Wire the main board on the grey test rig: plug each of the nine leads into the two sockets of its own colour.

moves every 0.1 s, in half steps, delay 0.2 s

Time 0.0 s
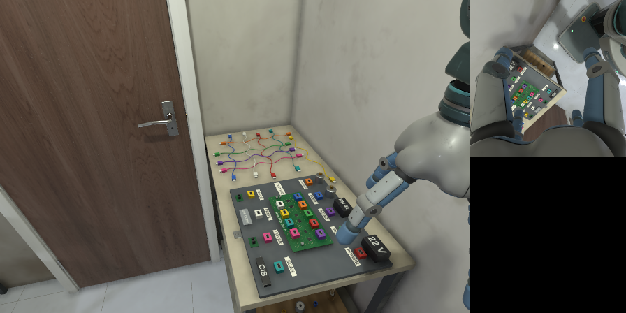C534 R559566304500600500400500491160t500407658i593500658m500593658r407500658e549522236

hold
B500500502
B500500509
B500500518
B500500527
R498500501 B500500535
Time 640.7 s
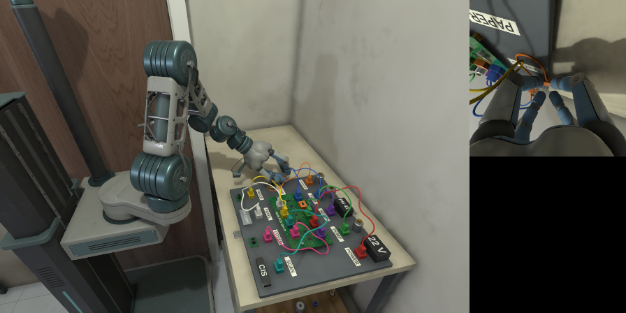C534 R539629417575565491531476592020t500477657i520500657m500517655r482500656e464530395

hold
R500500500
hold
hold
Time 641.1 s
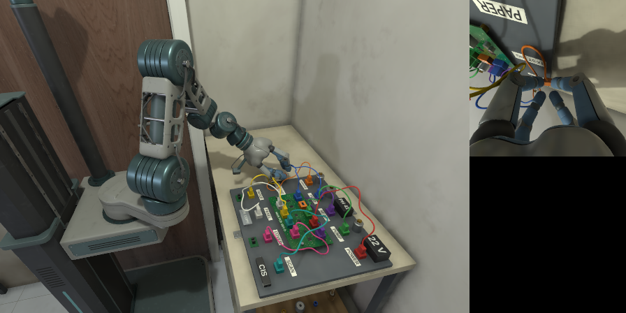C534 R539627416575565492531476592020t500478657i520500657m500517655r482500656e463529393

hold
Rt500505498i493500497m500497499r503500499
Rt500506497i492500496m500496498r504500498
hold
Rt500506498i492500496
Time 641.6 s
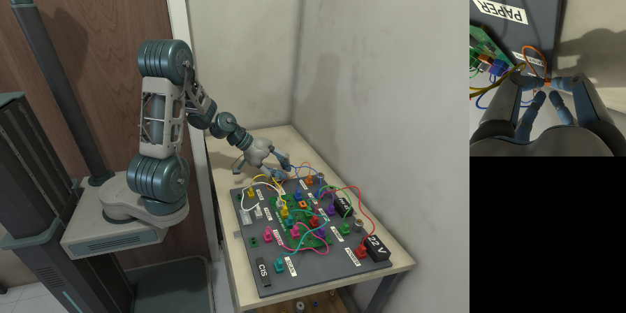C534 R539627416576565492531476592017t500479657i520500657m500514654r484500655e463529393

hold
hold
R501502498499502502500
R501504498499502504500
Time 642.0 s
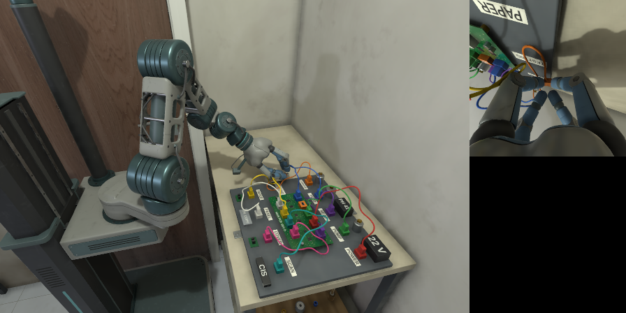C534 R539627416575565491531476592015t500479657i520500657m500513653r485500654e463529393

R502512501
R502518501499500502500
R500518500
R500514500
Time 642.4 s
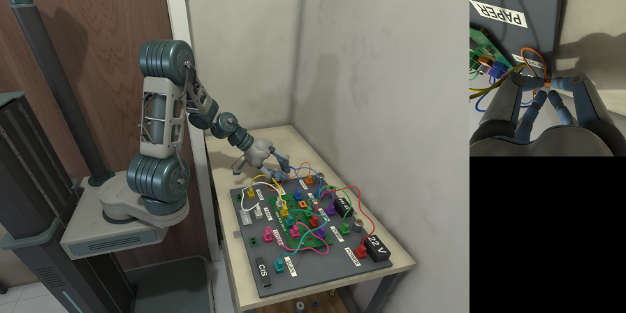C534 R539630416574567490533477592015t500479657i520500657m500513653r485500654e464530395

R501508498
hold
Rt500507497i490500495m500497499r503500499
Rt500508496i488500494m500495498r505500498
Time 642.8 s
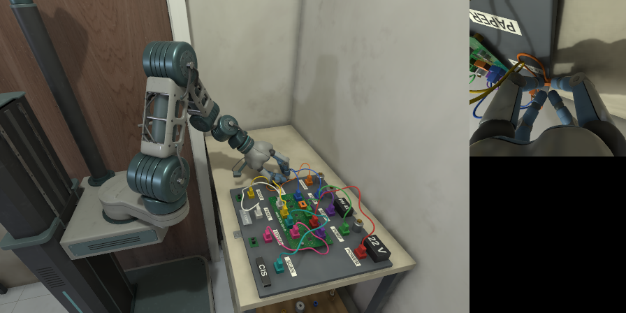C534 R539631416574566490532477592015t500479657i520500657m500513653r485500654e465531396

Rt500509495i486500493m500494497r506500497
Rt500510496i484500493m500493497r506500497
Rt500511495i482500491m500493496r507500496
Rt500509496i486500493m500496498r504500498
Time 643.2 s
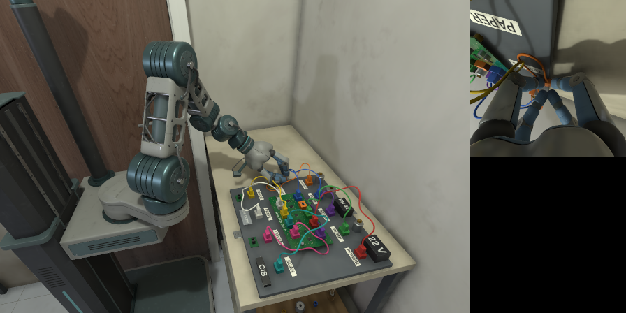C534 R539631416574567490532477592011t500480656i520500656m500510652r488500653e465531396

Rt500504499i494500498m500505503r497500502
R498508499501500498500t500499501i501500501m500511505r490500505
R498514501501498496500t500498501i503500501m500512505r490500505
R498520501501498496500r492500503
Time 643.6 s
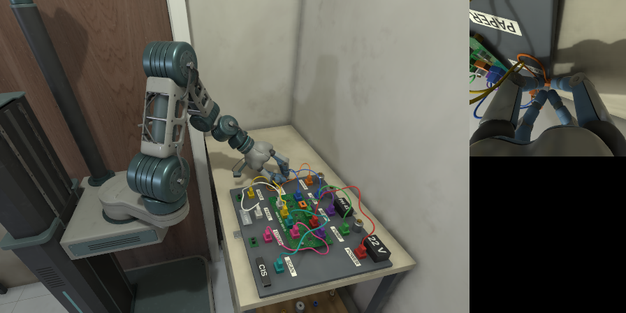C534 R539631416574566491532477592015t500479657i520500657m500513654r486500654e465531396

R500522500i501500500m500503501r498500501
Rt500502499i494500498m500495498r505500498
R501516504t500502499i492500497m500493497r507500497
R500508506t500502500m500494498
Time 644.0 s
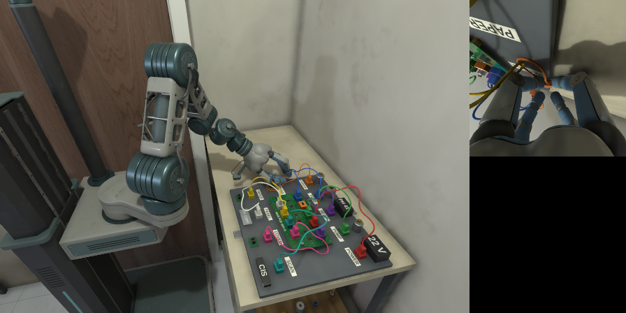C534 R539632416576564491531476592019t500481656i522500657m500519656r481500656e465532398

R499500504r503500499
R499490504e491500481
R499482502e488500476
R501476498t500502499m500501500r499500500
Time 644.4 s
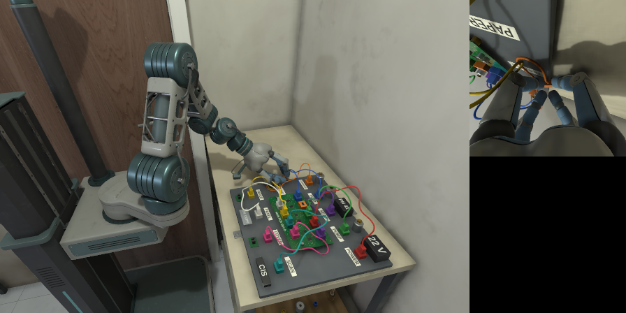C534 R539631417576565491531476592016t500480657i522500658m500515655r485500655e464532396

R500478500i494500498m500501501r499500501
R500486500
hold
hold
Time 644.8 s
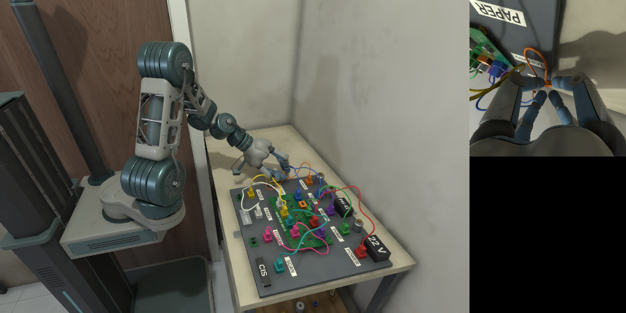C534 R539627416576565492531476592017t500480657i522500658m500515656r485500655e463530392

hold
Rt500503499i491500497m500498499r502500499
Rt500505499i489500496m500496498r504500498
hold
Rt500505498i489500495m500496498r503500498
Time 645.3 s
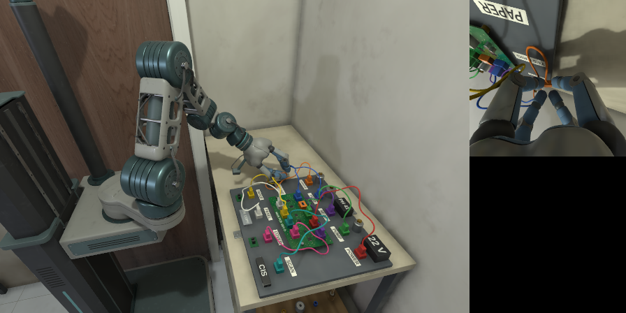C534 R539627416576565492531476592015t500480657i521500658m500514655r486500655e463530392

Rt500506498r503500499
hold
hold
R502486509503502511500
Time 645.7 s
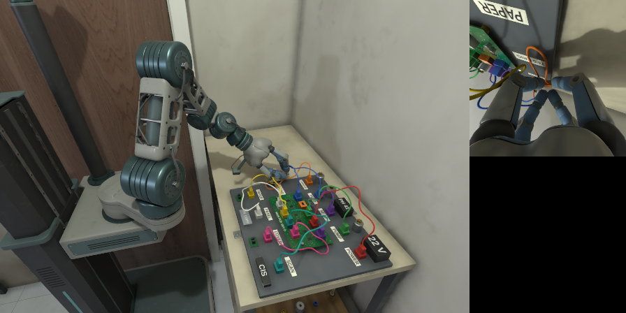C534 R539627416576565492531476592012t500480657i521500658m500512654r488500654e463530392

R504472522507502521500
R503468542510504515500t500506497i487500495m500497499r503500499
R500470558513508506500i488500495m500498499r502500499
R510450555525518507500
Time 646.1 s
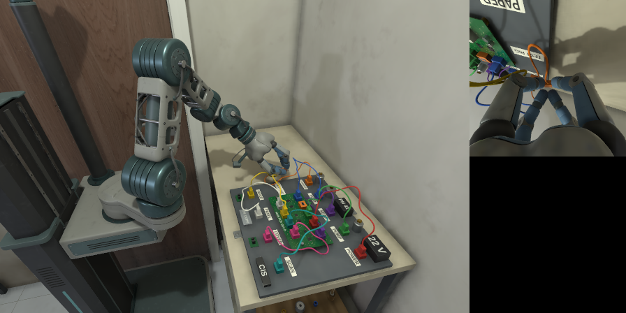C534 R539622422569572493536474590012t500481657i521500658m500512654r489500654e462528388

R523424531539530511500
R532406503546542515500t500507497i486500493m500496498r503500498
R536400489547548517500t500508496i484500492m500494497r505500497
R537406479549552518500t500509496i482500491m500492496r507500496
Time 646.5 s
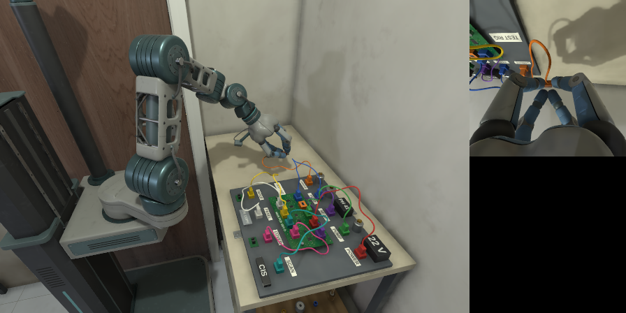C534 R544606428561579498559456568011t500481657i521500658m500511654r489500654e462525384

R533418470550556516500t500510495i480500490m500491495r508500495
R524442457549562511500t500511494i479500489m500490494r510500494
R518464449547564509500t500512494i478500488m500489494r511500494
R514476442545566508500
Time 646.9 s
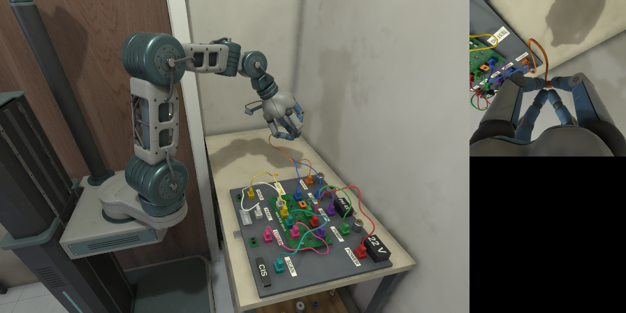C534 R549591421552585504583448520009t500482656i521500658m500510653r490500653e461524376

R512478441543566508500t500511495
R511478445543566508500
R511478447543566510500
R507480446541566509500
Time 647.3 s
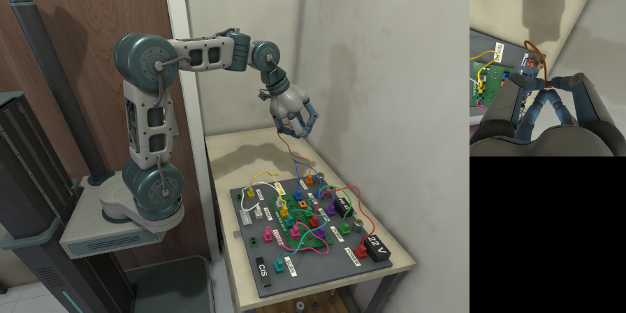C534 R552587411549587506584455470008t500482656i521500658m500510653r490500653e459523369

R504486447540568511500
R495498449539570511500
R485510450537570510500
R478516452537570510500
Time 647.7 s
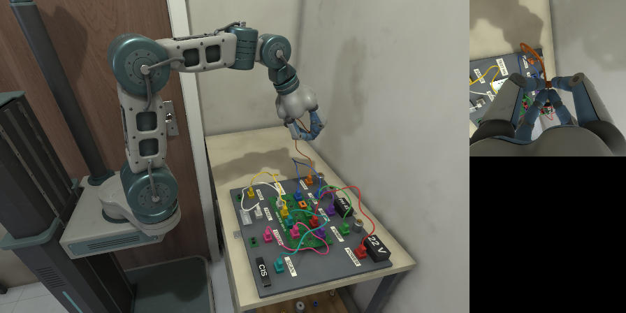C534 R552585398545589508554480418008t500482656i521500658m500510653r490500653e457523365

R476518452536570512500e478504473
R476520452534572512500e480504474
R477520454532572511500
R476526458532572511500
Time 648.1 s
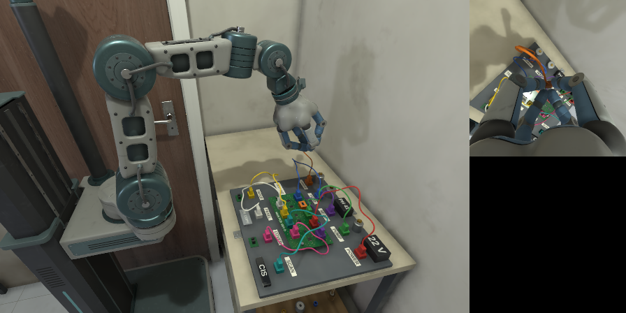C534 R547589388542590508506506400008t500482656i521500658m500510653r490500653e453524359

R478540459530570510500
R480568467525556509500
R481592478517540507500
R485602487511524507500
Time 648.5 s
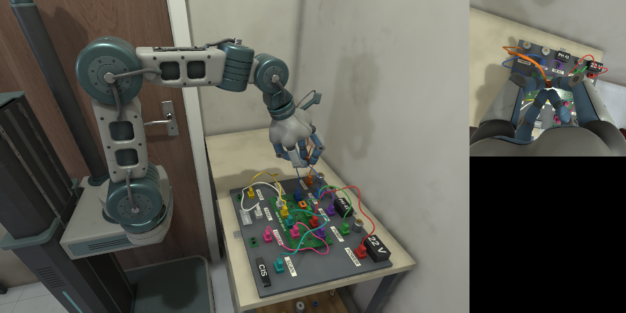C534 R543600380539592508462524411008t500482656i521500658m500510653r490500653e450523356

R488596490507516506500
R489580493503512503500
R491564495504510501500
R494536498
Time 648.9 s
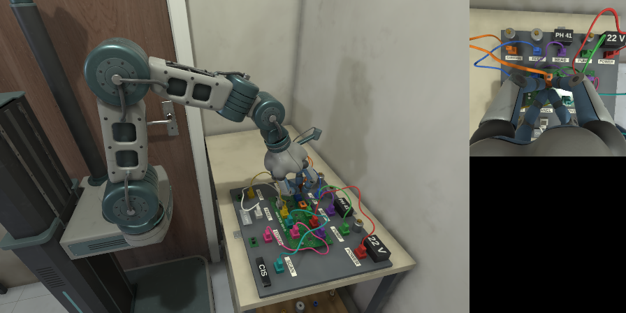C534 R541617379537593507451526417008t500482656i521500658m500510653r490500653e454524357

hold
R498500499t500507497i483500492m500495497r504500497
Rt500504499i488500495m500501500r499500500
hold
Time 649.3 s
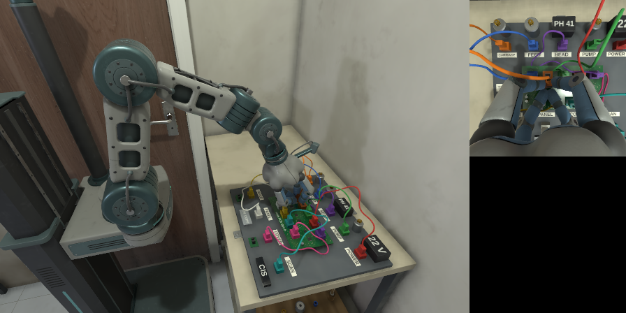C534 R540622378537593507449527418009t500482656i521500658m500510653r490500653e456525357

Rm500499500r501500500
hold
hold
R513504504500504500500
R525508507500506500500
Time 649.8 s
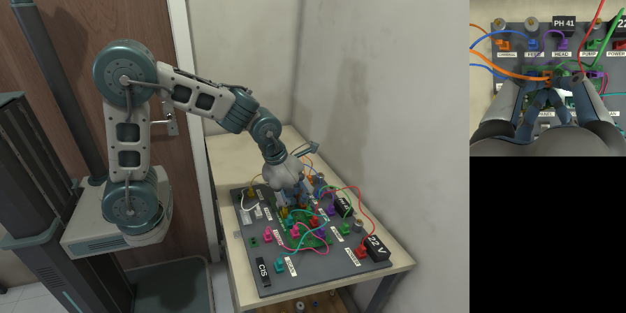C534 R540622378537593507449527418011t500481657i522500658m500511654r488500654e456525357

R529510508501506498500
R521510506502506499500
R513508504
R508508502501502498500
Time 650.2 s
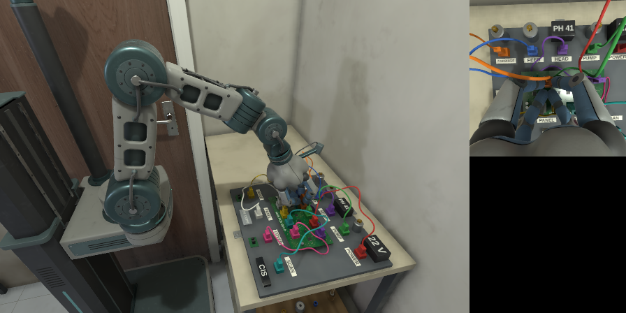C534 R545624380538592506446528421011t500481657i522500658m500511655r488500654e461526359

R504508501
R500508500
R500508500
R500508500t500506497i487500494m500497498r503500498
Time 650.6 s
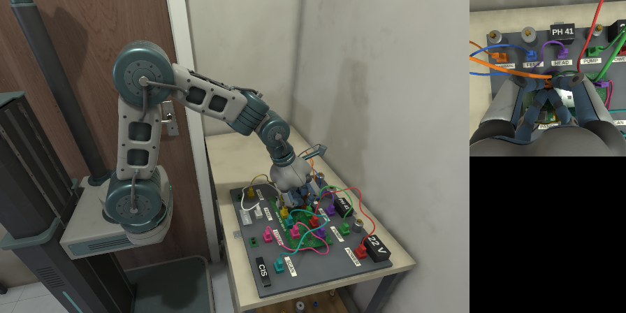C534 R546625380538592506445528421011t500481657i522500658m500511655r488500654e462526360

R498510499t500508496i484500493m500495497r505500497
R498510499t500509496i482500492m500493496r507500496
Rt500510496i481500491m500492496r508500496
Rt500511495i479500489m500490495r510500495
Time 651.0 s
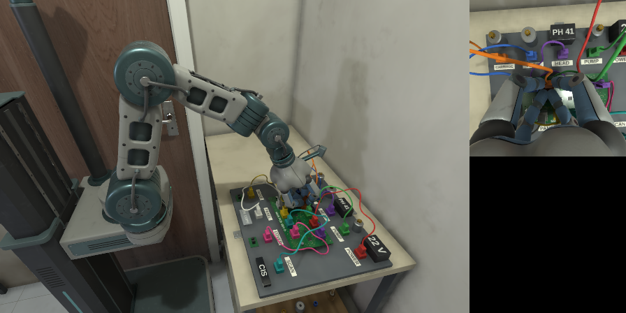C534 R546626380539592506445529421010t500482656i522500658m500511654r489500654e462526360

Rt500512494i477500488m500489494r511500494
hold
hold
R496506499499504504500t500514493i474500486m500486491r513500492
R494504500499506504500i473500485r514500491
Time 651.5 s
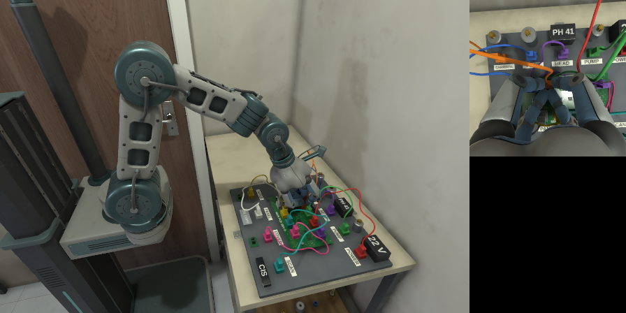C534 R546626380539592506445529421008t500482656i521500658m500510654r490500653e462526360

R492504500499506502500
R488506499501506502500m500486491
R488506499501506502500
R490506499499506502500
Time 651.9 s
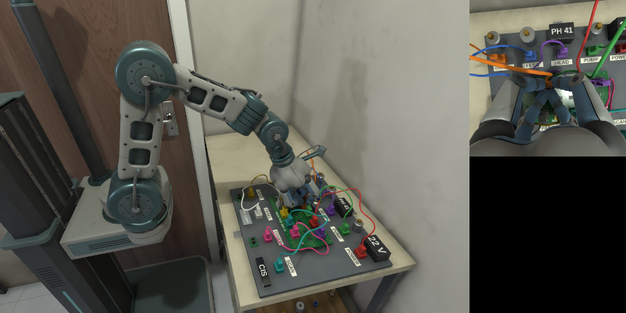C534 R546625380539592505443529423008t500483656i521500658m500509653r491500653e462526360

R492508500
hold
hold
hold
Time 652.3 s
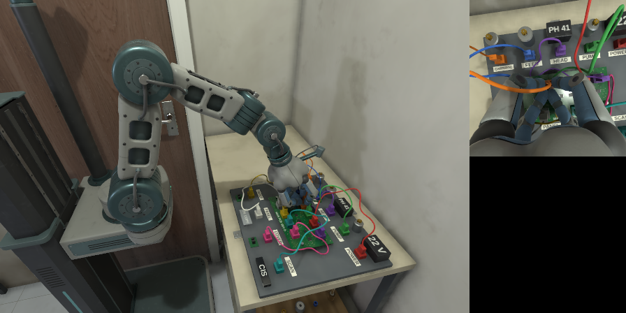C534 R545625380540592504440529425008t500483656i521500658m500509653r491500653e461526361

R492508500499504504500
R490508499499508504500
R489508501501510504500
R490508499501508504500
hold
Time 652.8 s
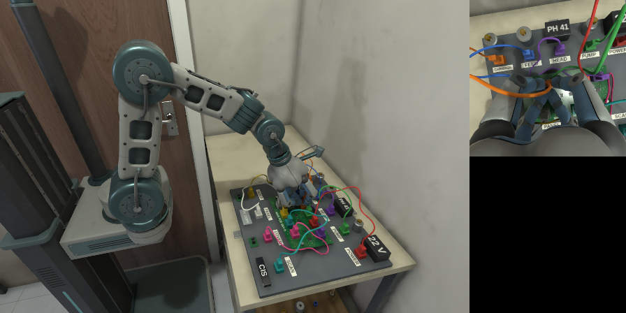C534 R544625380540592502437529428008t500483656i521500658m500509653r491500653e461525361

R492508500
hold
hold
hold
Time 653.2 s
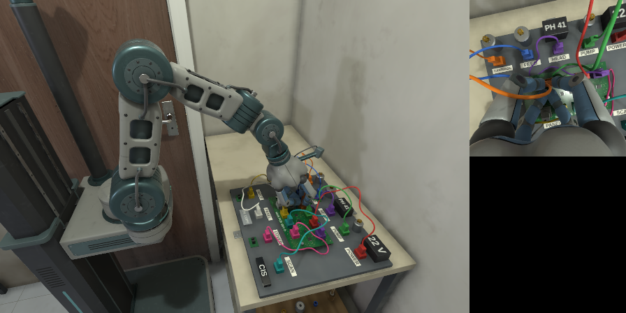C534 R544625380540592502436529429008t500483656i521500658m500509653r491500653e461525361

R494508498
R493508496499502504500
R492508498499506504500
R493510502499508502500
R493510502499502502500
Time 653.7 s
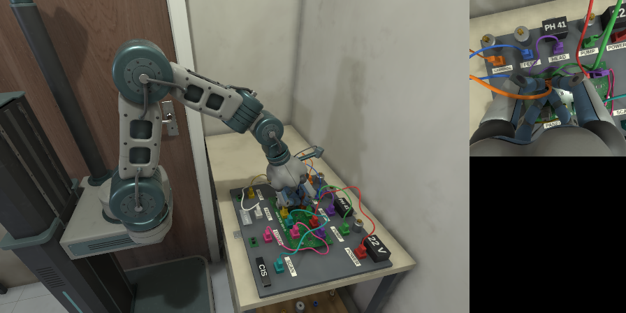C534 R544625380540592501434529430007t500483656i521500658m500509653r491500653e461525361

R493508502499494504500
R494508498499490504500
R495510496499490504500
R494510498501496504500
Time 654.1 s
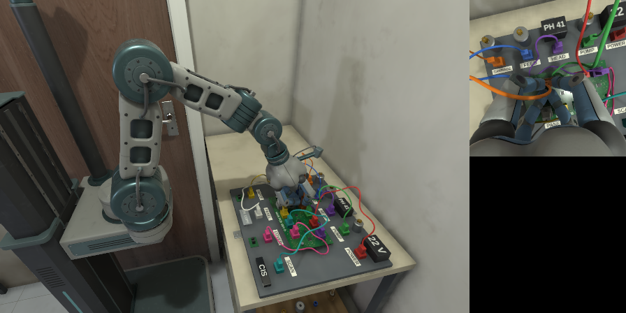C534 R544625380540592501435529429007t500483656i521500658m500509653r491500653e461525361

R494510500501504504500
R494510500499506504500
hold
hold
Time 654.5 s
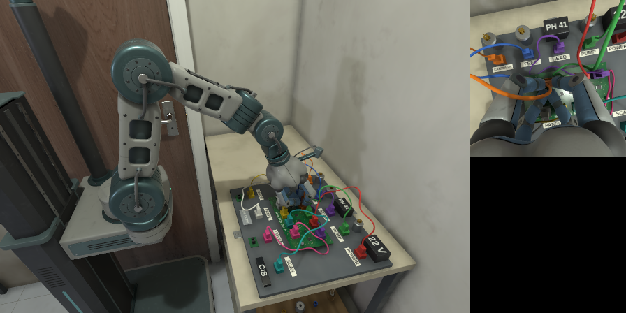C534 R544625380540592501436529429007t500483656i521500658m500509653r491500653e461525361

hold
R495510496
R495510496501502504500
R496510501501514502500
